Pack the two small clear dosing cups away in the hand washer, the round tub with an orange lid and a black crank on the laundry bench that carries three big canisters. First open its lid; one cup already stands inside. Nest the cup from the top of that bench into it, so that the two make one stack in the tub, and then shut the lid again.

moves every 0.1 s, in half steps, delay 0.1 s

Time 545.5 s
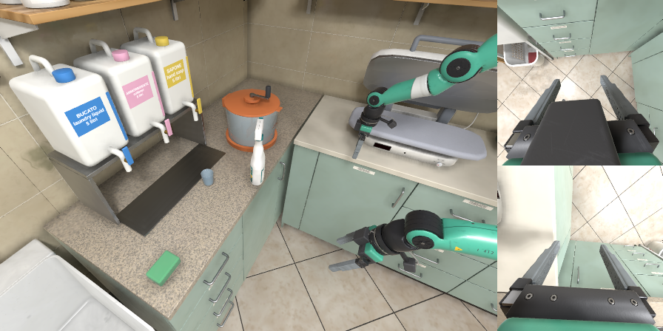C542 R618662448500600500452500412080e648558417 L563661331458588523548500588080e637579291

hold
R497500499
R486502498501504506500
R464504494502512514500
R438504489503522525500
R413500482503530536500
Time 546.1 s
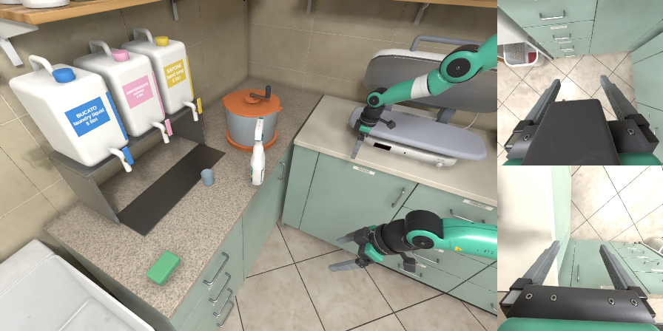C542 R616662448497600501450499413080e648558416 L563661331458588523548500588080e637579291

R388494480502540548500
R370482475498548558500
R356464473492558569500
R354440469485566579500
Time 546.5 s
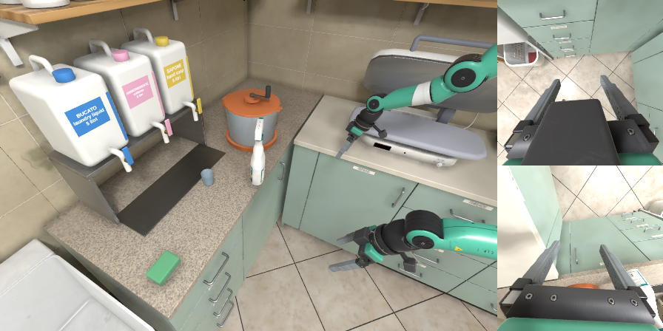C542 R598661444472596505434484427080e650563410 L563661331458588523548500588080e637579291

R360416467476574588500
R373390467464580595500
R398368469450582599500
R425346470445578602500
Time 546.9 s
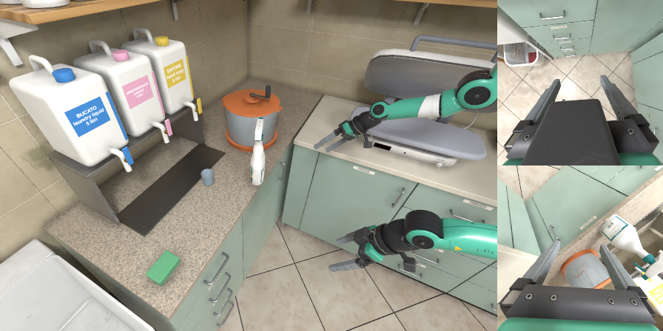C542 R573649438433573516428441464080e656570399 L563661331458588523548500588080e637579291

R453326469451568601500
R483314466454560598500
R516316467454556593500
R549328467445552588500
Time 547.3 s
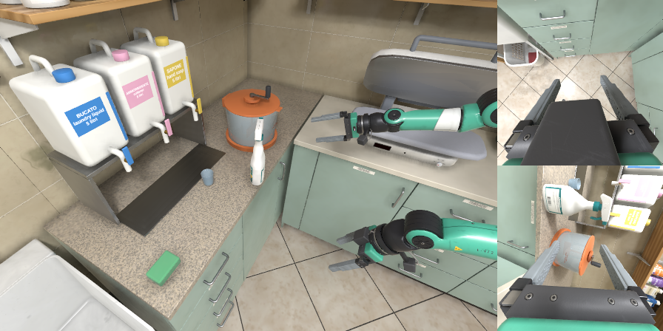C542 R562621433412532534471405513080e667576387 L563661331458588523548500588080e637579291

R576350470439548583500
R596378474433544574500
R606410478428542565500
R609442479426538555500
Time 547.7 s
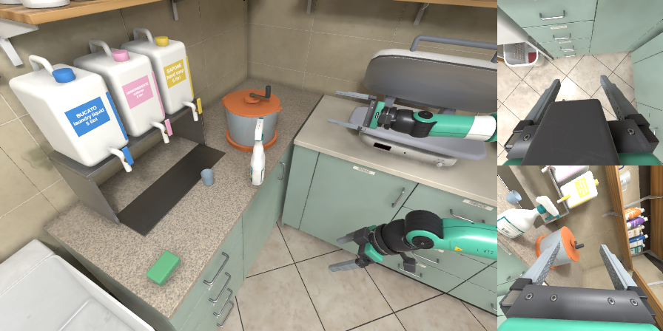C542 R573595428417505555526416547080e683579379 L563661331458588523548500588080e637579291

R606470478426532544500
R600492474428528535500
R592506470431522527500
R582514467436518518500
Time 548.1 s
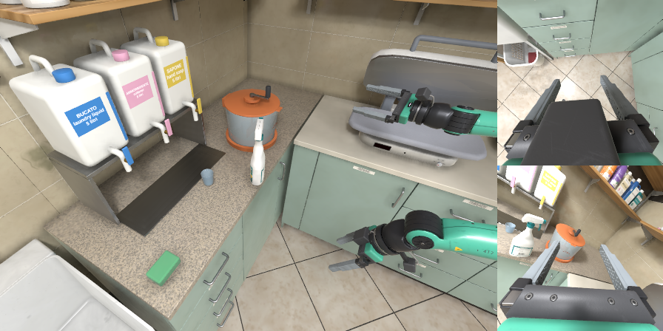C542 R592587424428512568558456569080e697578378 L563661331458588523548500588080e637579291

R571516468444514512500
R559516469454512505500
R547516472464510503500
R534512478474506501500
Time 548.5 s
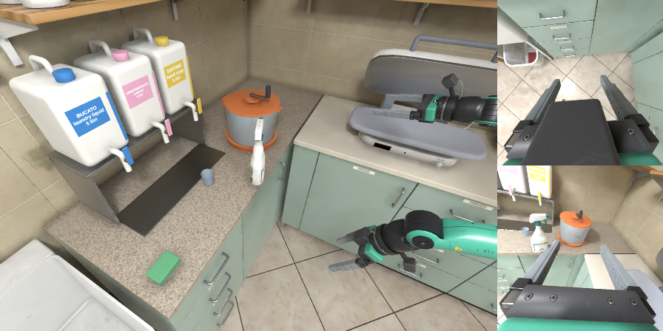C542 R605590418433530567567487573080e707575381 L563661331458588523548500588080e637579291

R520508486483504501500
R510504493
R504502498
hold
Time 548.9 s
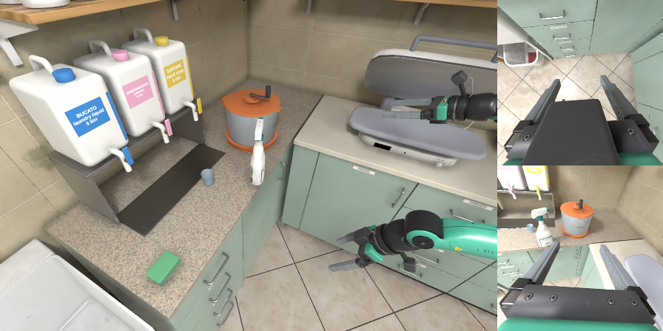C542 R610591415434538565569497572080e710574382 L563661331458588523548500588080e637579291

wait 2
B501499501
B506494503
B514487508
B522479512
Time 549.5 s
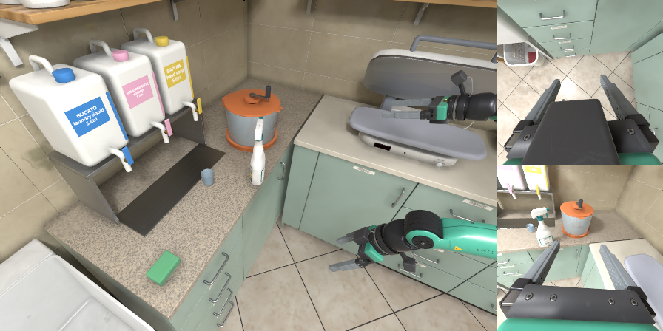C542 R610592416434538565569497572080e710574384 L563661331458588523548500588080e637579292

B529472516
B535466520
B540461523
B544457525
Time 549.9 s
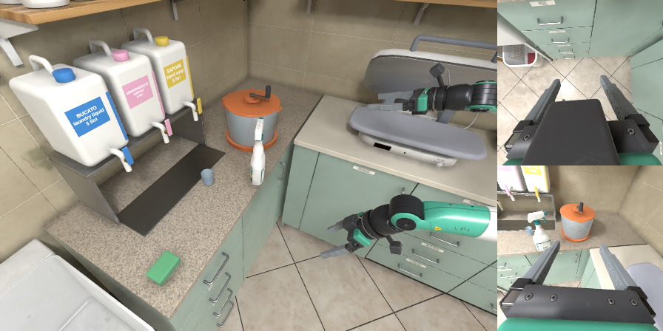C542 R601592429432538562566497575080e703574401 L558661342457588521544500590080e634579306

B547455527
B550453528
B550452528
B549453527
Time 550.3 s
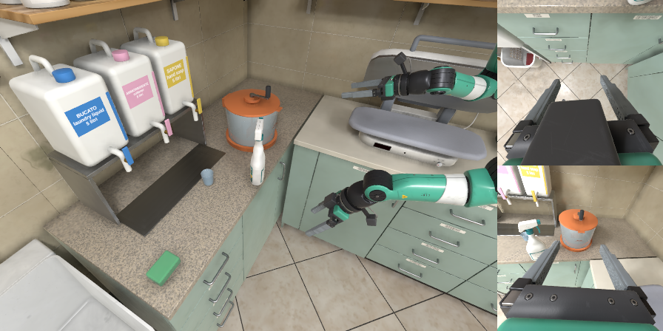C542 R585592450427538556560497580080e689574430 L549661360455588518536500593080e627579330

B547455527
B544458525
B540462523
B535467519
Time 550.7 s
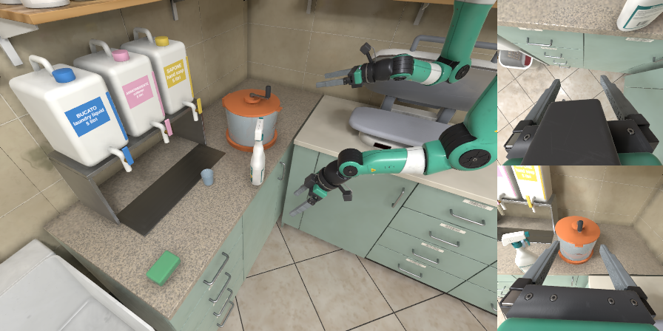C542 R567591470423538551553497584080e672574458 L538661378454588514529500596080e619579354

B528473516
B521480512
B513487508
B506494503
